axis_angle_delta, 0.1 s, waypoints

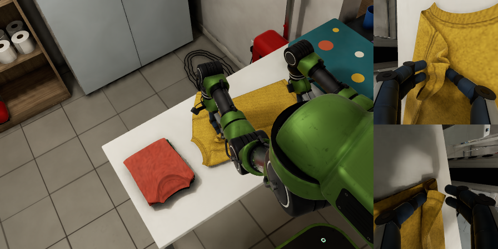R 429 -191 34, -73 12 -67, -65 14 74, 31, tips 0 -25 145, 12 23 147, -12 24 147. L 547 109 33, -66 11 -74, 75 4 -66, 31, tips 0 25 146, 12 -23 147, -12 -23 147. Base. Camera -92 488 1136, 55 -22 -81, -51 -85 -12

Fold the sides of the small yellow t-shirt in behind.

right position: 0.7 -0.1 0.3; rotation: 0.58 -0.82 0.05 0.6; gripper: 3.3; thumb: 0.0 -0.1 0.0; index: 0.0 0.2 0.0; middle: 0.0 0.0 0.0
left position: 0.6 -0.1 0.3; gripper: 3.3; thumb: 0.0 0.0 0.0; index: 0.0 -0.2 0.0; middle: 0.0 -0.1 0.0
base: 0.0 0.1 0.0
